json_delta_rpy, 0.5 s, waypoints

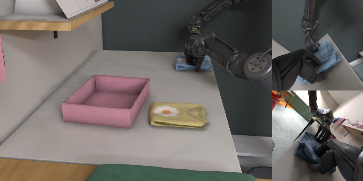R 522 -157 18, -1 28 -96, -2 96 28, 30, tips 12 18 104, 18 61 105, 3 61 105, -10 61 102, -23 63 92. L 493 -28 18, 11 -25 -96, -39 88 -27, 30, tips 12 -18 105, 18 -61 106, 3 -61 106, -11 -62 102, -23 -64 92. Base. Camera 342 1315 429, 28 -89 -37, -95 -30 -1

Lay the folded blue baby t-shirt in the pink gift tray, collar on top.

{"right": {"position": {"x": 0.0, "y": 1.3, "z": -3.1}, "rotation": {"roll": -0.8, "pitch": -0.1, "yaw": 0.0}, "grip": 0.28, "thumb": {"thumb_x": 0.0, "thumb_y": 4.2, "thumb_z": -0.1}, "index": {"index_x": 0.0, "index_y": -4.0, "index_z": 0.0}, "middle": {"middle_x": 0.0, "middle_y": -5.0, "middle_z": 0.0}, "ring": {"ring_x": 0.0, "ring_y": -5.0, "ring_z": 0.0}, "little": {"little_x": 0.0, "little_y": -5.0, "little_z": 0.0}}, "left": {"position": {"x": 1.5, "y": -1.5, "z": -3.1}, "rotation": {"roll": 1.1, "pitch": 0.7, "yaw": 0.0}, "grip": 0.27, "thumb": {"thumb_x": 0.2, "thumb_y": -3.8, "thumb_z": -0.3}, "index": {"index_x": 0.0, "index_y": 5.9, "index_z": 0.0}, "middle": {"middle_x": 0.0, "middle_y": 3.4, "middle_z": -0.8}, "ring": {"ring_x": 0.0, "ring_y": 5.0, "ring_z": 0.0}, "little": {"little_x": 0.0, "little_y": 5.0, "little_z": 0.0}}, "base": {"forward": 0.0, "left": 0.1, "turn_left": 0.0}}
